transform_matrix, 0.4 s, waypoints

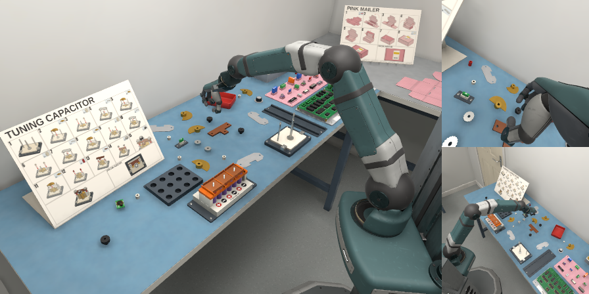R 567 -435 123, 7 7 -100, 65 -76 -1, 21, tips 17 21 107, 17 72 108, 6 44 74. Base. Camera 454 678 797, 5 -80 -60, -100 -8 3
matrix: 0.761 0.645 0.068 0.567 0.642 -0.764 0.069 -0.435 0.097 -0.009 -0.995 0.123; gripper: 0.021; thumb: 0.017 0.021 0.107; index: 0.017 0.072 0.108; middle: 0.006 0.044 0.074
base: 0.000 0.000 0.000

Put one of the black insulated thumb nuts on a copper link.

matrix: 0.742 0.670 0.010 0.579 0.670 -0.742 0.012 -0.528 0.015 -0.002 -1.000 0.112; gripper: 0.022; index: 0.016 0.072 0.107
